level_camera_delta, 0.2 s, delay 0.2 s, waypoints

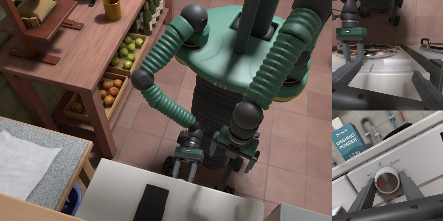R 55 1057 409, -28 1 -96, -93 25 28, 51. L 204 861 411, 0 100 0, 87 0 -50, 110. Base. Camera 1831, 0 82 58, 100 0 0

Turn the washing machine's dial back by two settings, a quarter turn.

R501499500489501464490 L501500500500500500500 B500500500
